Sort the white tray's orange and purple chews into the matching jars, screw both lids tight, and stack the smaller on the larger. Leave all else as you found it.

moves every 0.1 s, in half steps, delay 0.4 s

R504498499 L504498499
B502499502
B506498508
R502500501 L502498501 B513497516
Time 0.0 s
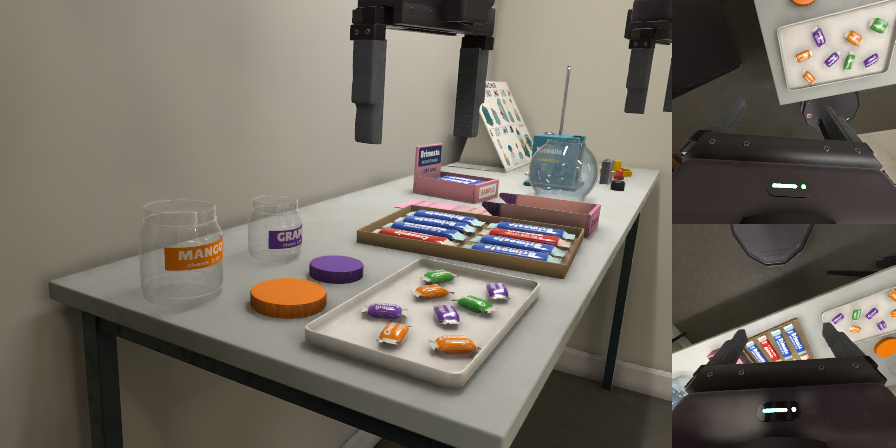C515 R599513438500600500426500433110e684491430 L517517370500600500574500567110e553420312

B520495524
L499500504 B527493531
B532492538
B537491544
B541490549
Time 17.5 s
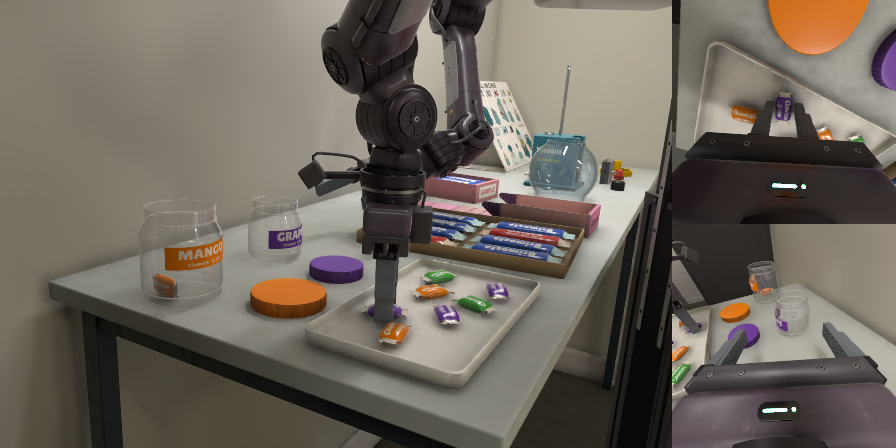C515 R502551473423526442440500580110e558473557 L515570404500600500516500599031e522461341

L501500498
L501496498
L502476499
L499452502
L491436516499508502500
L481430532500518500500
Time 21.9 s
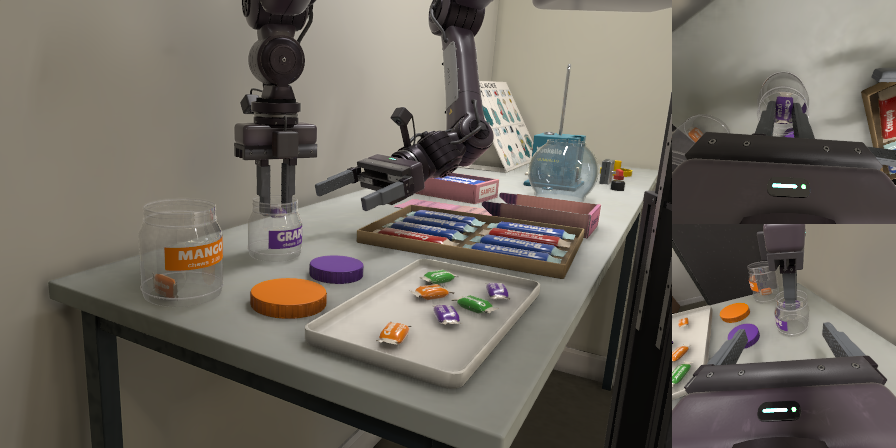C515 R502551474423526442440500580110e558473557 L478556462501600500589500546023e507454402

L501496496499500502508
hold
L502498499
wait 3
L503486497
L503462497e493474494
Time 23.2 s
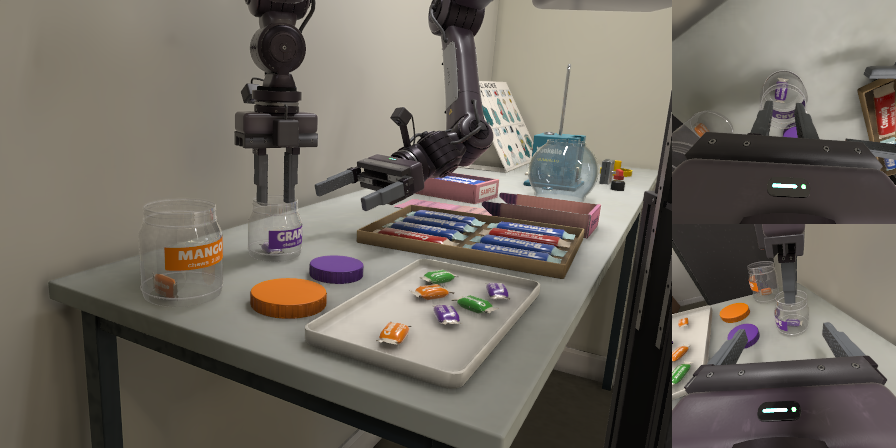C515 R502551474423526442440500580110e558473557 L478550461500600499589501546031e506451401

L571520422500516500500
L573520424500516500500e507502429
L573520424500516500500e510498434
L571520424501516498500
L571520424501516498500
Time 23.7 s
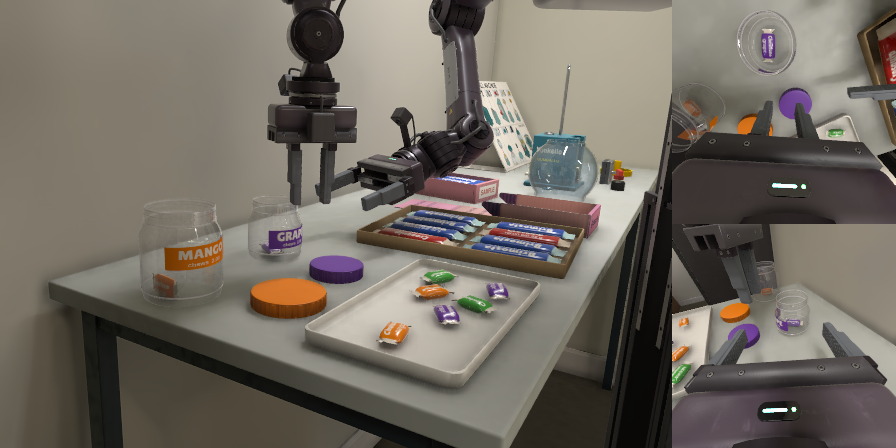C515 R502551473423526442440500580110e558473557 L494549445500600500594500535031e504448381

L571520424500516500500
L571520422498516499500
L571520424500516500500
L568518425500516500500e528496441
L559516435500512500500e531502446
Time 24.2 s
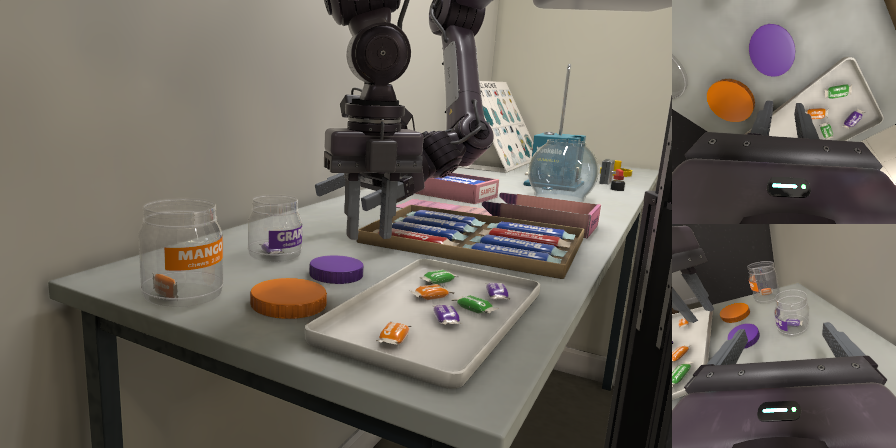C515 R502551474423526442440500580110e558473557 L513554424500600500598500520031e507449361

L544512454500510500500e535514449
L529508471e528516464
L511502489e512508485
hold
hold
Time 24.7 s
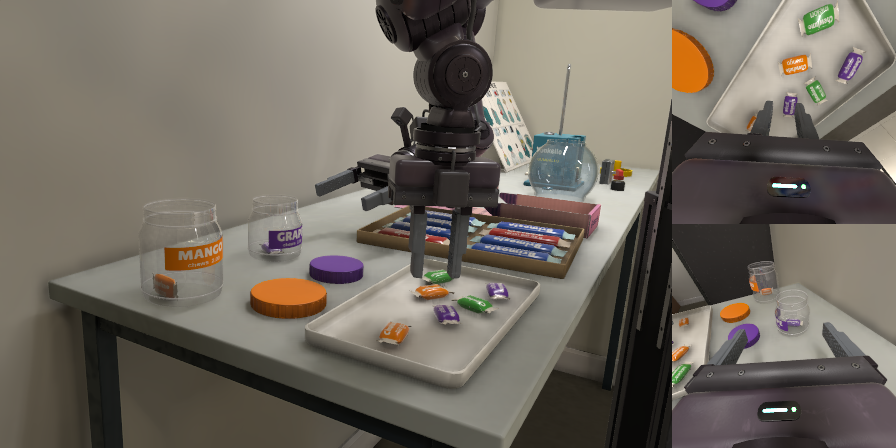C515 R502551473423526442440500580110e558473557 L530559405500600500600500507031e515450344

hold
hold
hold
L501500498
hold
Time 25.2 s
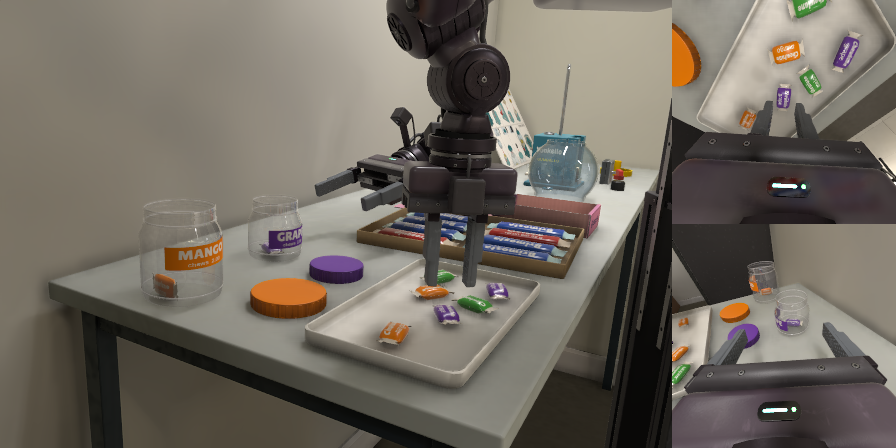C515 R502551474423526442440500580110e558473557 L532560403500600500600500505031e519452340

hold
L502500501
hold
L502504499500502500500
L502520499
L502538499
L502544499500502500500
L502538501e507526504
L502520501
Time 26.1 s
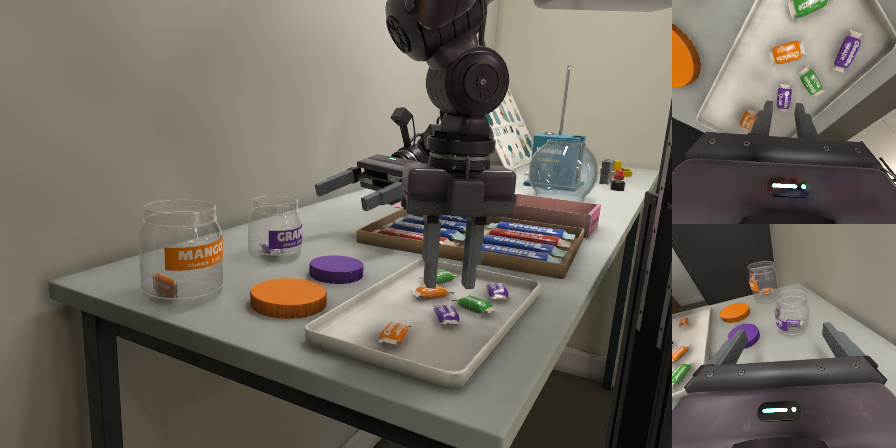C515 R502551473423526442440500580110e558473557 L532561403500600500600500504031e519452340

L502506499
hold
hold
L500498500500500500490
hold
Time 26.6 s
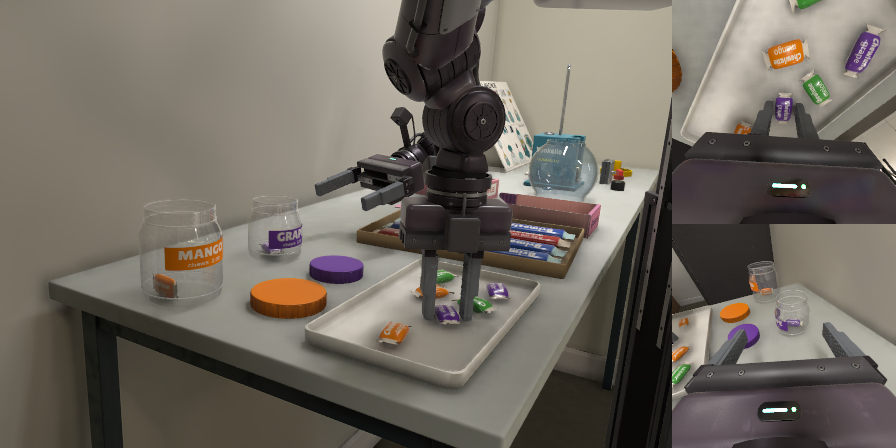C515 R502551473423526442440500580110e558473557 L532570403500600500600500503031e520458341

hold
hold
L502496499
L502474499
L499450502
L485432519
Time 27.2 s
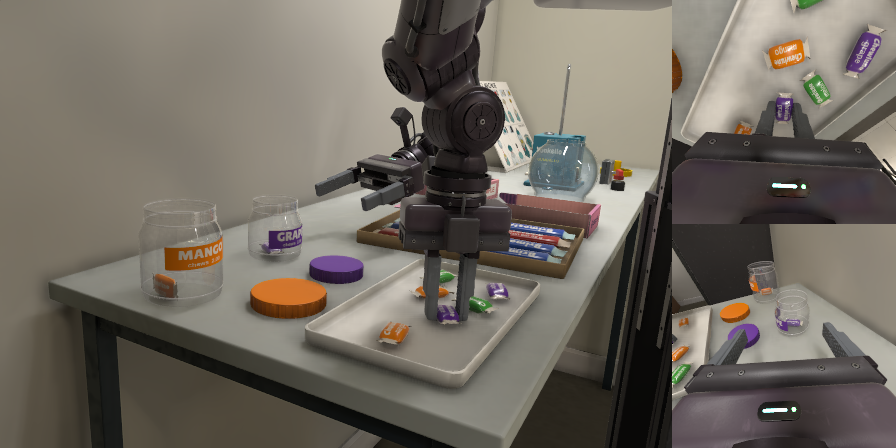C515 R502551473423526442440500580110e558473557 L532570403500600500600500504023e520458341

L467424537500502500500
L452430555
L443446565500502500500e457470559
L435460571500502500500
L432470573500504500500
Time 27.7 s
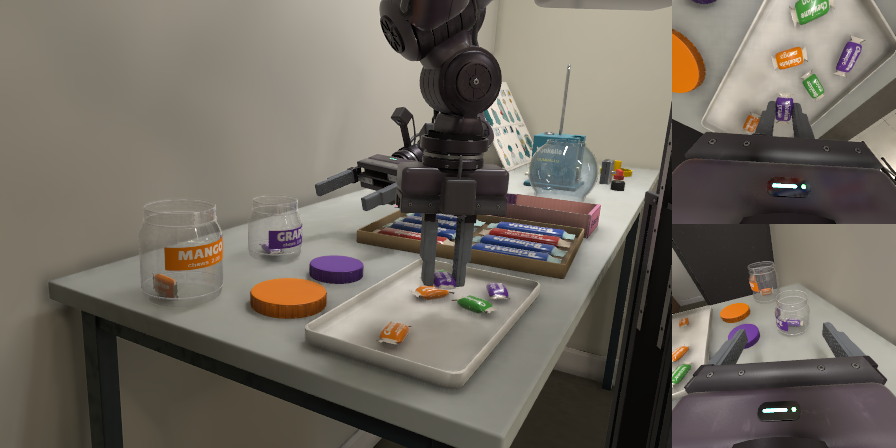C515 R502551473423526442440500580110e558473557 L530558406500600500600500503023e519454340

L434482575
L431490577500502500500
L431496577
L431498577499502502500
L431500577499504502500
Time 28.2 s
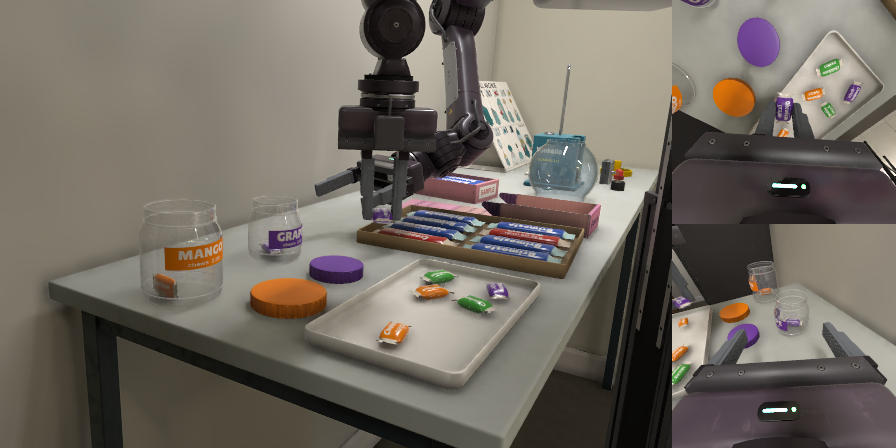C515 R502551474423526442440500580110e558473557 L512546424500600500600500501023e509447355

L429500576e493494585
L432498575502502501500
L433496569
L448498554501502502500
L465498536
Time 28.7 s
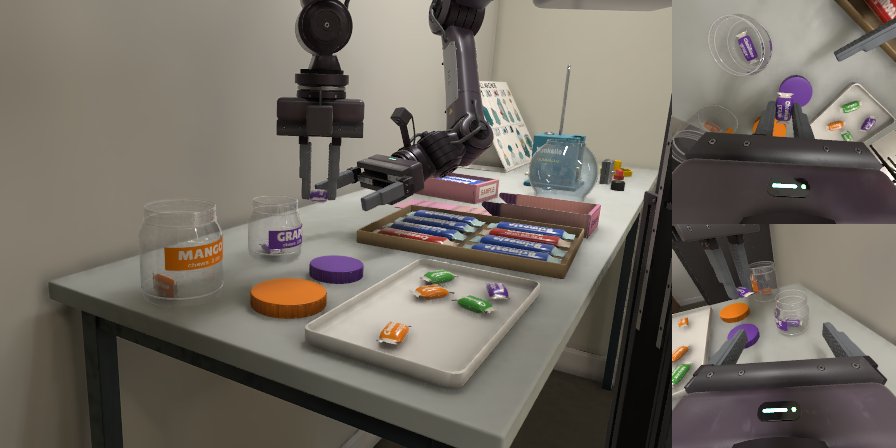C515 R502551474423526442440500580110e558473557 L493546446501600499600499498023e504448378

L483498516
hold
hold
hold
hold
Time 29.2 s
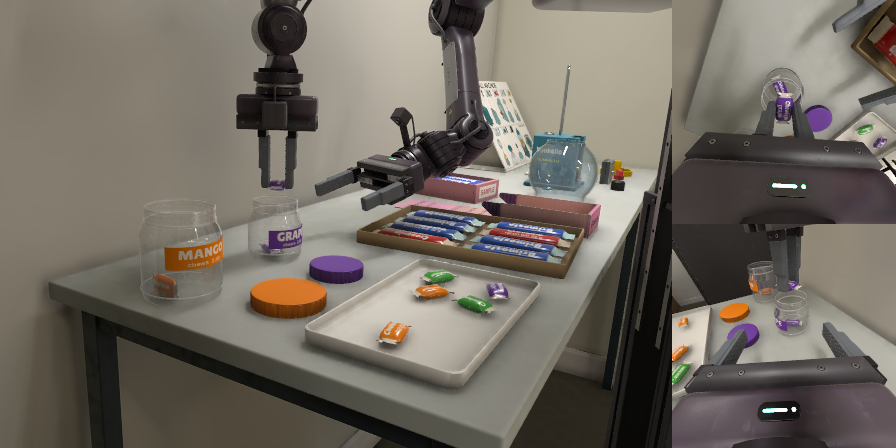C515 R502551474423526442440500580110e558473557 L478546462500600500600500497023e505448398

hold
L502520499
L501542496
L501548496
L502538499
L502520499
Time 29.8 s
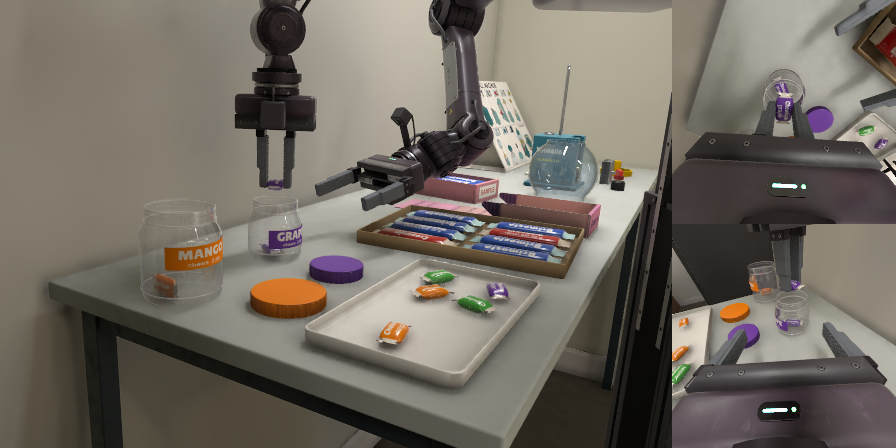C515 R502551474423526442440500580110e558473557 L478546462500600500600500497023e505448399

L503506497
hold
hold
hold
hold
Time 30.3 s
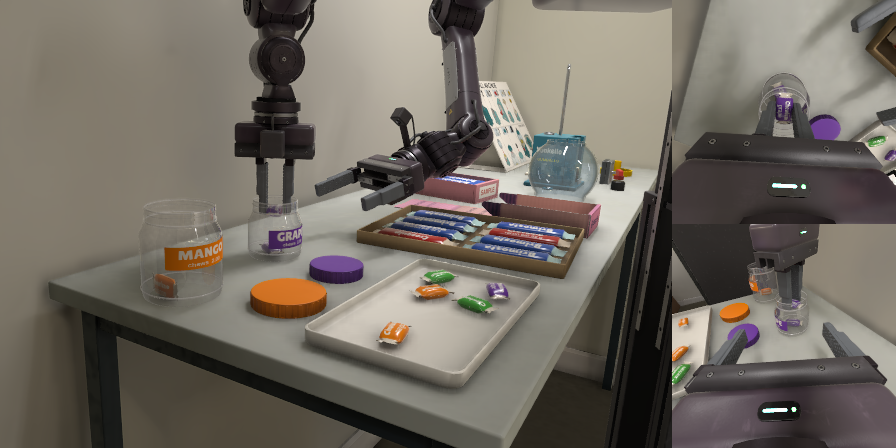C515 R502551474423526442440500580110e558473557 L478556462500600500600500497023e507453402

hold
L503496497
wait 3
L501498498500500500508
hold
hold
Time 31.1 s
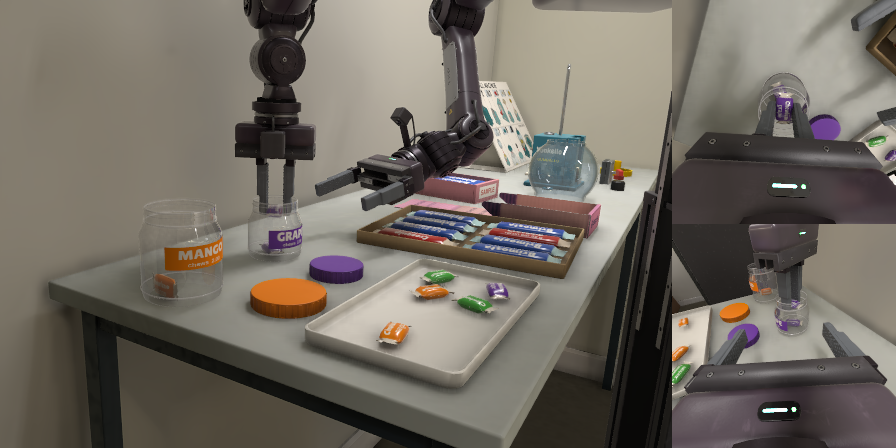C515 R502551474423526442440500580110e558473557 L478556461500600500600500497023e507453401

hold
hold
hold
L503484497
L503460497
L520446489
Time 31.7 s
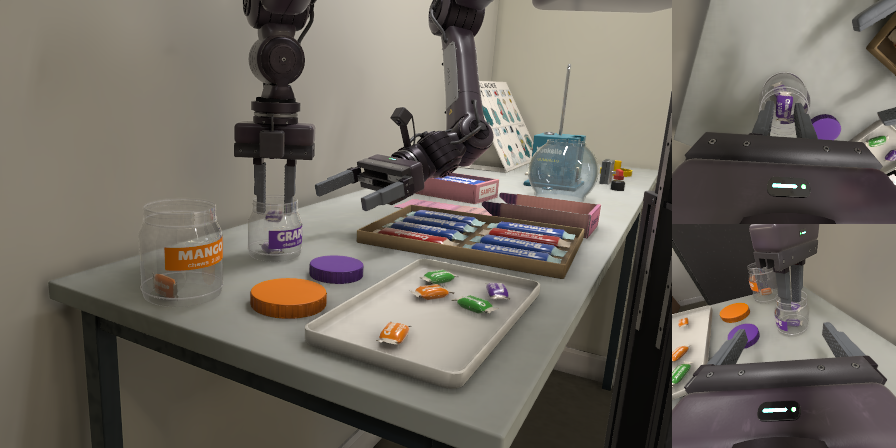C515 R502551474423526442440500580110e558473557 L478556462500600500600500497031e507453402

L549450474500502500500e486470453
L574466458e488478439
L590484450501502498500
L599496448501502498500
L601500449500504500500
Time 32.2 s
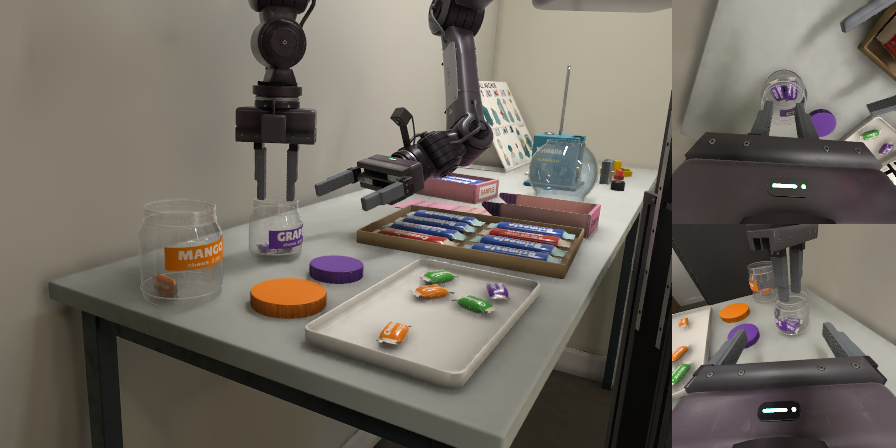C515 R502551474423526442440500580110e558473557 L479549461500600500600500497031e505450398

L599500448e502500455
L599500448e499484465
L599504448501502498500e501486473
L600512446499504498500
L597522448
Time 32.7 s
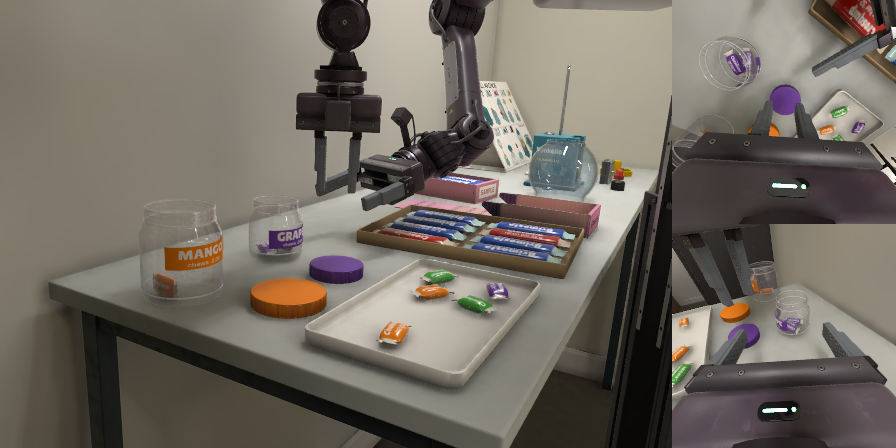C515 R502551473423526442440500580110e558473557 L503544448500600500600500494031e504448380

L593534449500502500500
L590544452500504500500
L587550455e517556484
L573546462500502500500
L554536471
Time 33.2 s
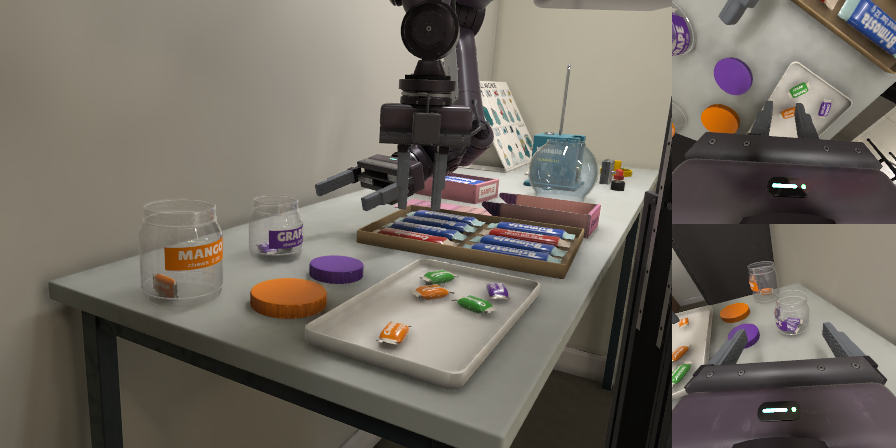C515 R502551474423526442440500580110e558473557 L530547435500600500600500492031e505449372

L534522482
L515508492
hold
L501500498
hold
